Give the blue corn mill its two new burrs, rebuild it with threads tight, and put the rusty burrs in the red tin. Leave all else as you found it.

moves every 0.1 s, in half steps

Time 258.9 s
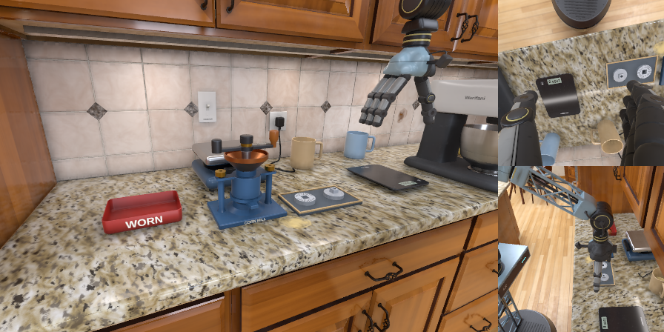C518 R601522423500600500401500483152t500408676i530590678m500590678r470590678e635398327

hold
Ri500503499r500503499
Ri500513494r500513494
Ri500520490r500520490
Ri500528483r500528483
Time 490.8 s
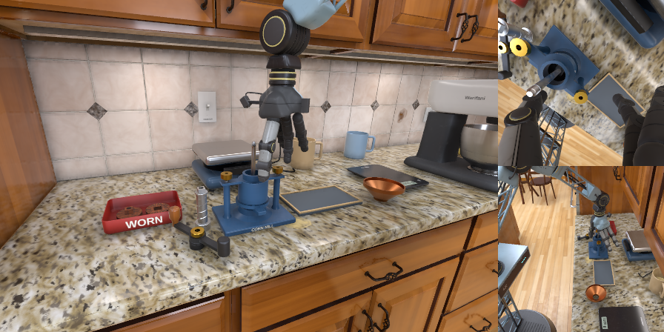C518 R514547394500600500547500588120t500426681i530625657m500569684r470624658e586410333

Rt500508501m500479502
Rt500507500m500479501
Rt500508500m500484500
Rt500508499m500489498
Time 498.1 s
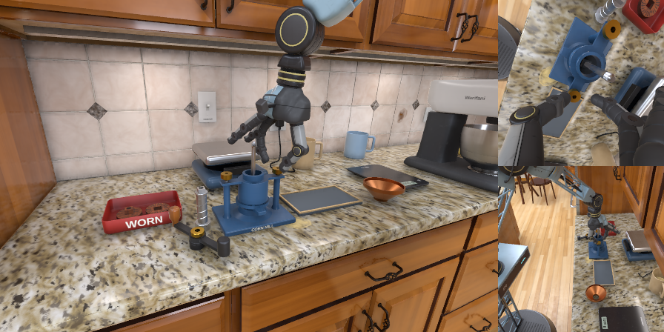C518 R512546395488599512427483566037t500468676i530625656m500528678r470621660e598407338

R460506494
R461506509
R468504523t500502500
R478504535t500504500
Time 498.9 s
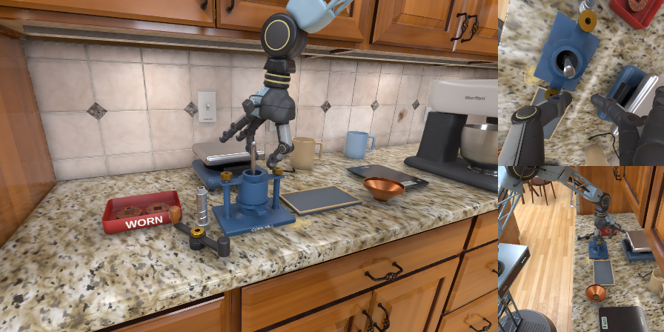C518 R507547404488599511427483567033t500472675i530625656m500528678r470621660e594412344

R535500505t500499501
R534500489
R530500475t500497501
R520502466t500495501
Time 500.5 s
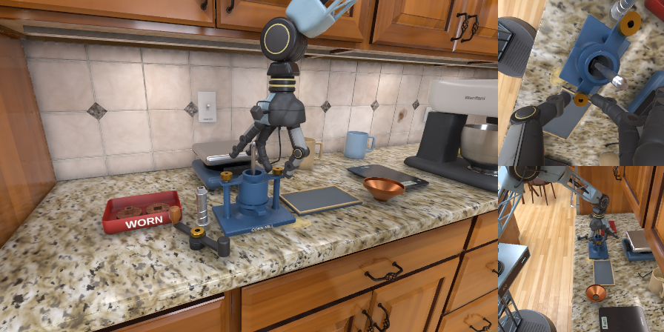C518 R515550394501600500425500567035t500469676i530625656m500528678r470621660e594413345

R501500502501500502500
R497490503507500508500
R489480504513500515500
R478480499516500516500
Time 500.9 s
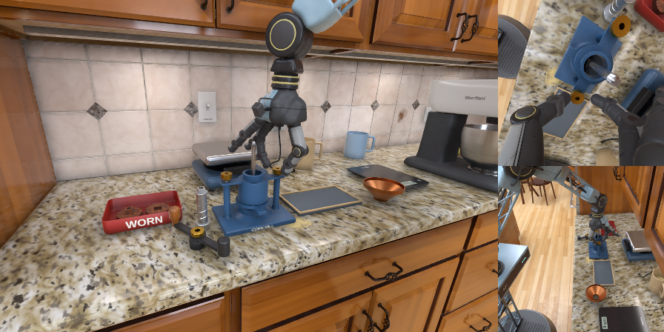C518 R513548395494600506426491566037t500468676i530625656m500528678r470621660e596411343

R470490491514500516500
R461498498510500511500
R461500509t500505499
R468502525
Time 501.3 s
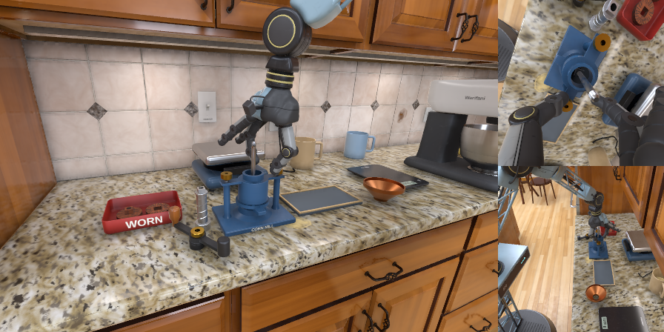C518 R505547395488599512426483566038t500466677i530625656m500528678r470621660e595409339

R480502536t500506498
R499502540t500506498
R513504540t500504499
R526502534
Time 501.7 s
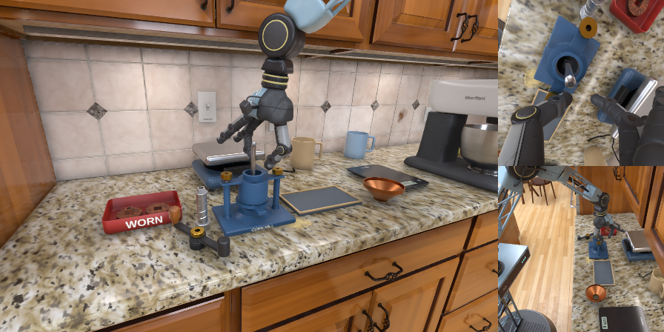C518 R505547403488599511427483566032t500473675i530625656m500528678r470621660e594412344

R532500521t500499501
R535498503t500497501
R535498491
R530500477t500496501
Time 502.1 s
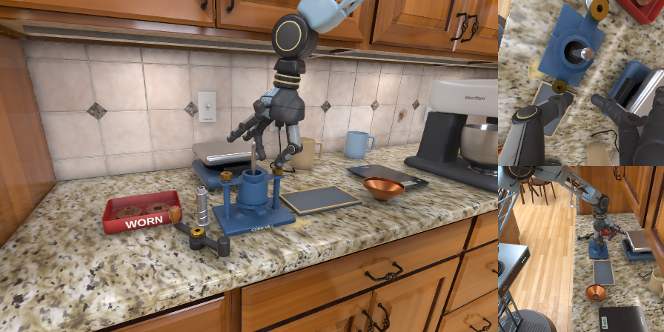C518 R512547404487598512427483566030t500474675i530625656m500528678r470621660e598410343

R522502465t500495501
R505502458t500493502
R488504458t500492502
R474506466t500493502
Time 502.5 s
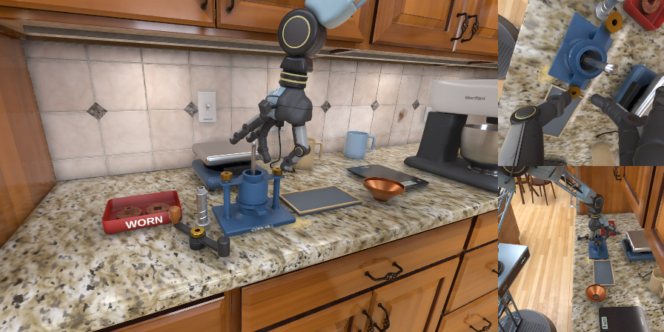C518 R513546396488599512426483565035t500470675i530625656m500528678r470621660e599408339

R463506478t500494502
R460506494
R460506507t500500501
R470504523t500503500
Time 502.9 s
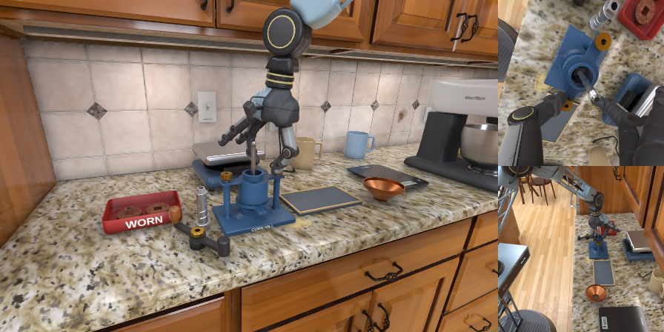C518 R506547395488599511426484566042t500463677i530625656m500528678r470621660e595409339

R480502534t500505499
R495502542t500507499
R513504544t500507499
R530504541t500504499
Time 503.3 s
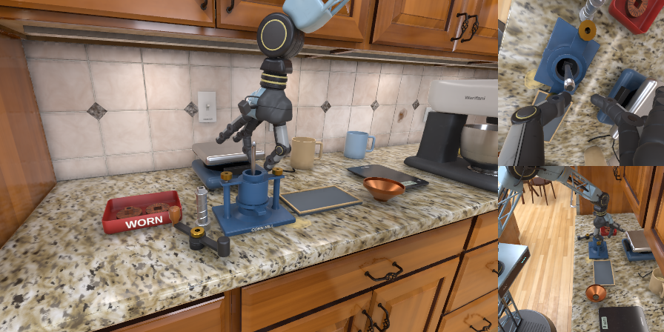C518 R505547402488599511427483566033t500471676i530625656m500528678r470621660e593412343

R538502525t500501500
R544500513
R550500504499500498500t500499500
R544502486494500494500t500498500
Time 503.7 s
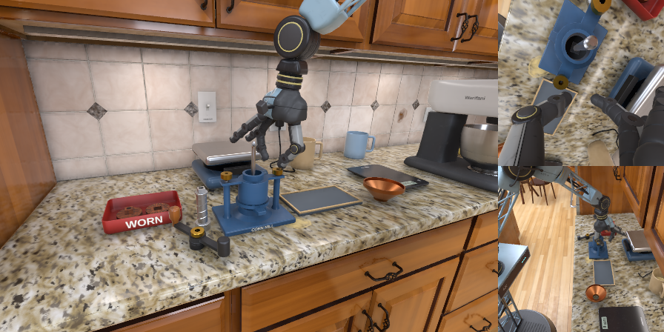C518 R515547405489599511427484566033t500472676i530625656m500528678r470621660e598411344

R529506461487500487500
R502514449484500482500
R484518451485500482500
R484516470490500489500
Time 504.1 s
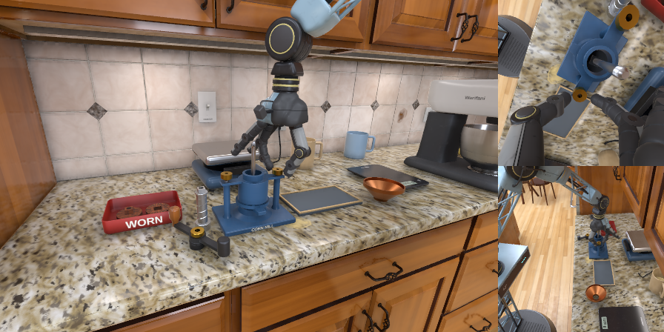C518 R515550395499600501425499567035t500470676i530625656m500528678r470621660e595412344

hold
hold
hold
Rt500501500m500499500r500504497
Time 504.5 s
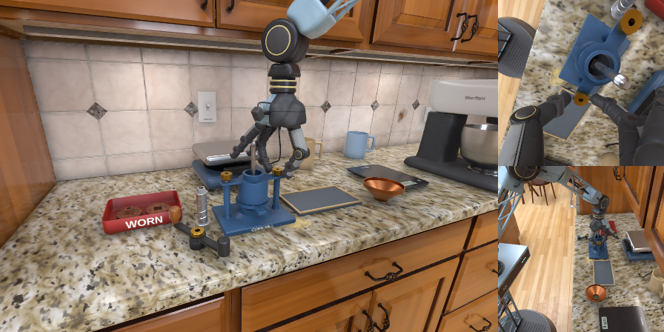C518 R515551394500600500426500567035t500470676i530625656m500528678r470621660e594413345

Rt500505500m500495500
Rm500492500
Rt500505500m500496500
Rt500505500m500496500
Rt500499500m500499500
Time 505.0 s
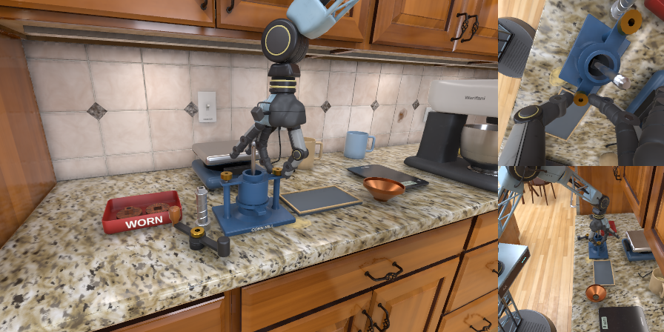C518 R515551394500600500426500567025t500474676i530625656m500523678r470624657e594413345

Rt500511496i500496503m500482493r500497503
Rt500522490i500493506m500465483r500493506
R500500500500506500500t500532485i500493506m500454473r500493506
R500498500500532500500t500530485i500492506m500456474r500492506
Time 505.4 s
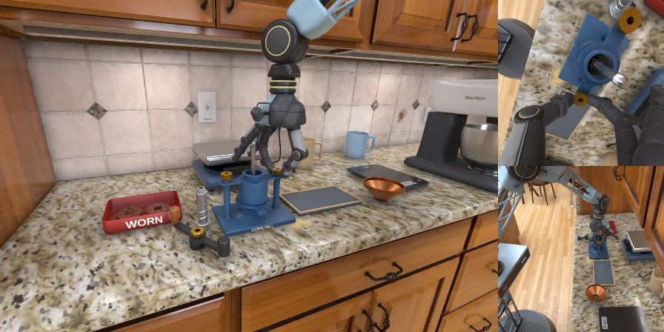C518 R515551395500600500428500570019t500477675i530619662m500520677r470618662e594413345

R500498500500560500500t500530485i500492506m500456474r500492506
R500498500500576500500i500492506r500492506
R500498500500578500500t500530486i500492505r500492505e484494482
R500498500500578500500i500492505r500492505
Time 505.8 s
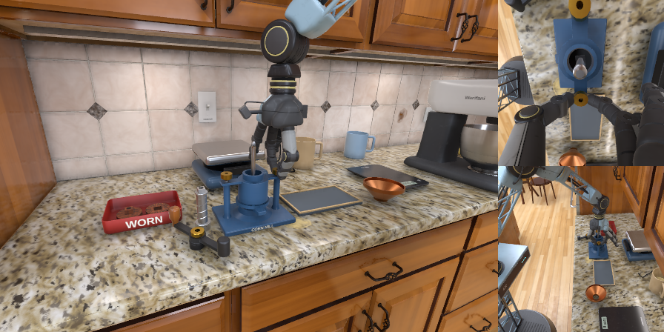C518 R515551394500600500475500597019t500477675i530609669m500520677r470608669e590412341

R500498500500578500500i500492505r500493505
R498498501500578500500i500492505r500492504
R498498501500572500500i500492504r500495503
R499498503500546500500i500495502r500500499
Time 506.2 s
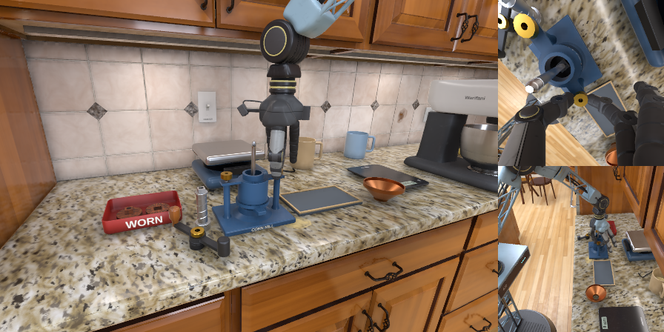C518 R515551394500600500528500596019t500477675i530599675m500520677r470601674e586411337

R501498502500518500500i500497501r500498501
Ri500496501
Rr500495502
Rt500523490i500498501m500465482r500498501
R501498502500498500500t500508498i500502500m500487496r500501499
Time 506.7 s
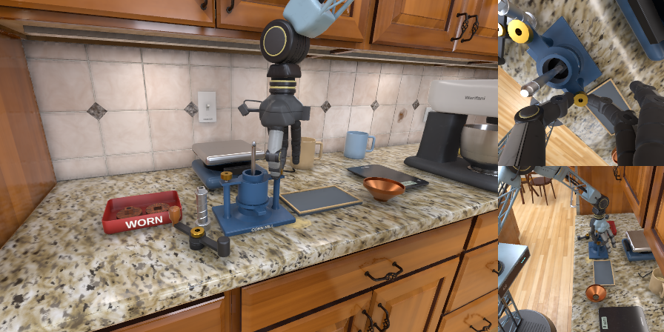C518 R515551394500600500531499595019t500477675i530594676m500520677r470597675e585411336

R501498502500494500500t500499500i500503499m500500501r500503498
R501498502500488500500m500501500r500503499
R500500500498478501500t500500499
R500500500498468501500t500500499m500501499
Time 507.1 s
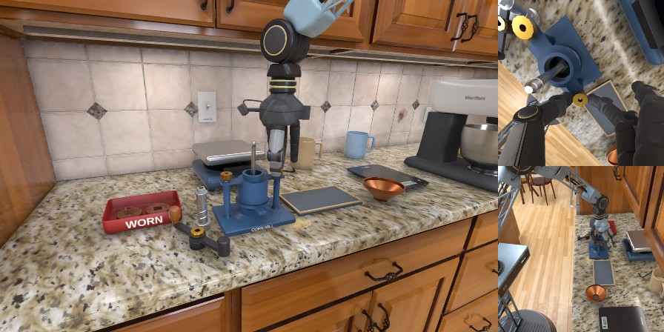C518 R515551394500600500523500597024t500474675i530597675m500522678r470601674e586411336

R500500500500456500500t500498499m500502499
R500500500500442500500m500503499
R502500499500432500500t500498500
R501500502500428500500i500509495m500503501r500507495
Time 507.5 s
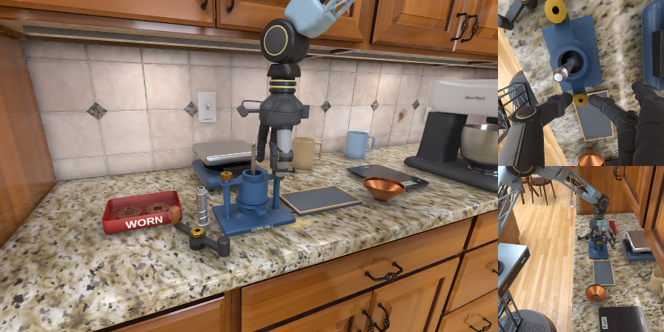C518 R515551394500600500483500599028t500472675i530597675m500524677r470601674e589411339

R500500500500426500500t500499501i500518490r500513492
R500498500500426500500t500499501i500520488m500502501r500518487
R502498499500426500500t500499501i500516489r500514490
R502498499500428500500i500509492m500501500r500510492e523508526
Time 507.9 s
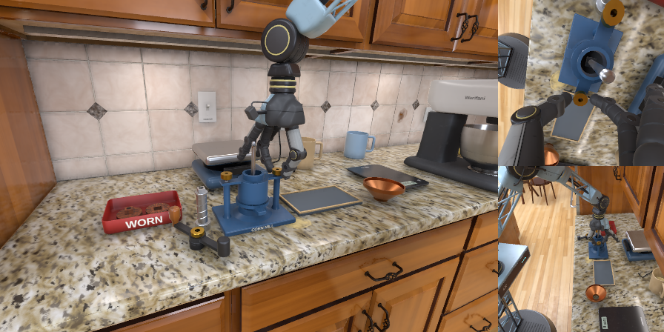C518 R515550394500600500434500575032t500471676i530618663m500526678r470617663e593412344

R500500500499432498500t500499500i500506494r500507494
R501500502499456498500i500504496
R500500500500484500500
Ri500502499
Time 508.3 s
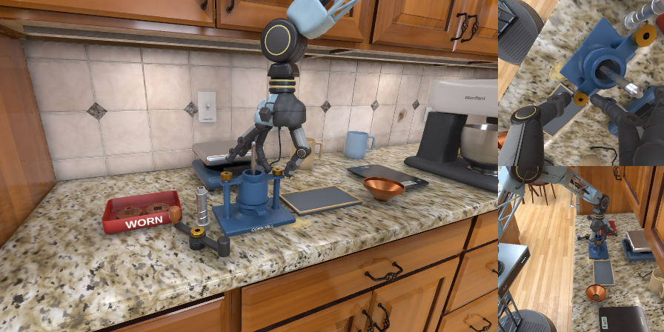C518 R515550394500600500413500549033t500470676i530623658m500527678r470624658e596414347

hold
Rt500501500m500499500
Rt500504500m500496500
hold
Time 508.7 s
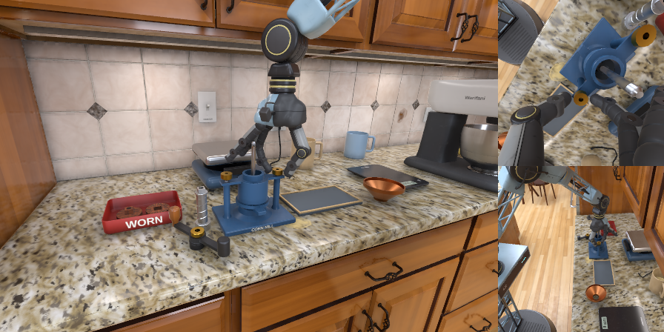C518 R515550394500600500413500550032t500471676i530625657m500526678r470624657e596413347

Rt500504500m500496500
Rt500504500m500496500
Rt500504500m500496500
Rt500504500m500501500
Rt500510497i500498501m500483494r500497502
Rt500521491i500495504m500466484r500493506
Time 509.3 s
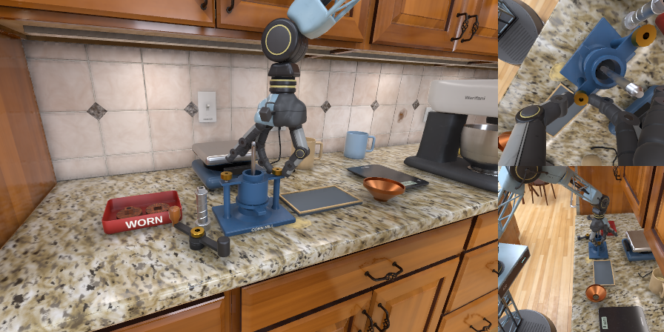C518 R515550394500600500413500550021t500477676i530623659m500521678r470622659e596413347

Rt500530485i500493506m500454473r500492506
R500500500500506500500t500529486i500492506m500457475r500492506
R500500500500532500500i500492506m500457476r500492506
R500500500500560500500t500528487i500492506m500458477r500492505
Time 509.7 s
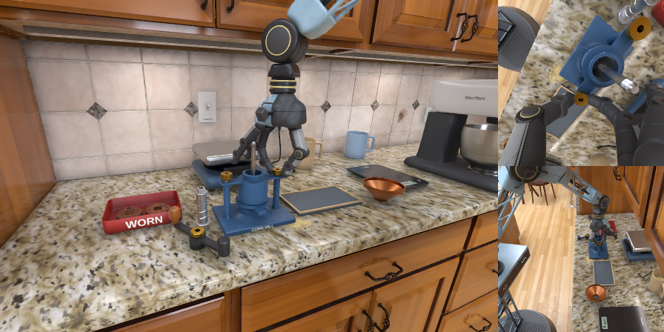C518 R515551394500600500422500563019t500478675i530614666m500520677r470613666e595413346

R500498500500576500500i500492505r500492505
R500498500500580500500i500492505r500492505
R500500500500578500500t500527487i500492505m500459478r500492505
R498500501500572500500i500492505r500492504
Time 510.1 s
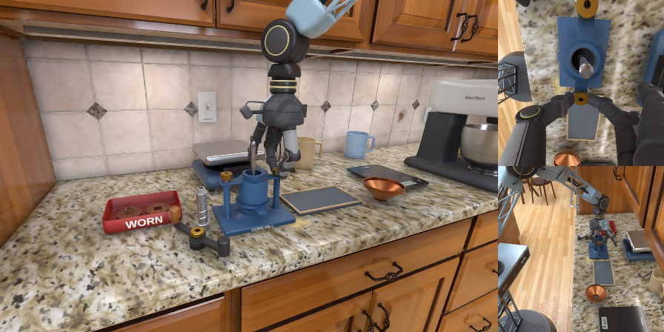C518 R515551394500600500462500592019t500478675i530606671m500520677r470605671e591412341

R498498501500546500500i500492504r500492504
R496498499500518500500i500495502r500493504
Rt500527488i500497501m500461479
Rt500526488i500496501m500462480
